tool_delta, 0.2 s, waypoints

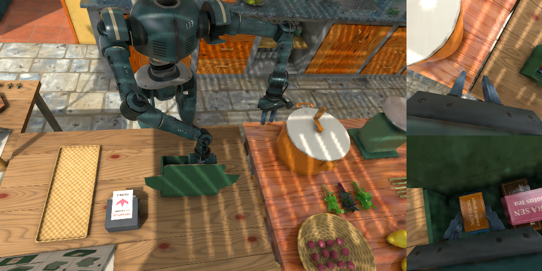R 105 980 455, 4 88 -47, -100 0 -8, 49. L 396 813 683, 9 97 -23, -92 0 -39, 36. Base. Camera 1023, 10 81 57, 99 -12 0

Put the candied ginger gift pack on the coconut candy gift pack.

R499500502500500500492 L500500500 B500500500
